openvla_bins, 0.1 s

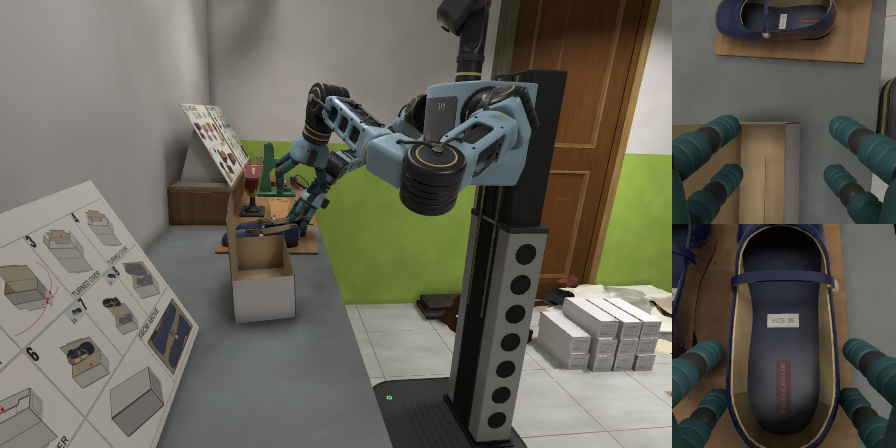R -131 -1 1257, -58 80 17, -9 -27 96, 75, tips 19 -46 131, 19 45 131, -19 46 131, -19 -46 131. L -93 -81 938, -35 76 55, 93 23 28, 56, tips 19 36 131, 19 -36 131, -19 -36 131, -19 36 131. Base. Camera 381, 4 -96 -26

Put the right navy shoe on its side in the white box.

128 128 128 128 128 128 166 128 130 128 128 126 128 128 126 128 128 130 128 128 128 128 128 128 128 128 128 128 128 128 128 128 128 128 128 128 128 128 128 128 128
